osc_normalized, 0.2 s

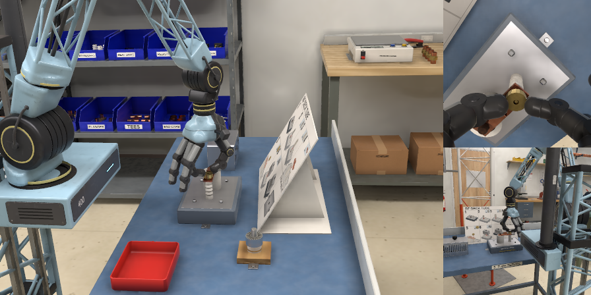R 429 219 923, 0 -1 -100, -75 -66 0, 17, tips 0 -22 159, 30 94 176, 0 18 161, -30 94 176. Camera 684 -1120 1520, -15 92 -36, 99 14 -4

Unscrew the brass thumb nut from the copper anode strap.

[0.000, 0.002, 0.009, 0.001, -0.003, -0.045, 0.97, 0.000, -0.106, 0.069, 0.000, 0.000, 0.000, 0.000, 0.157, 0.119, 0.000, 0.000, 0.000]
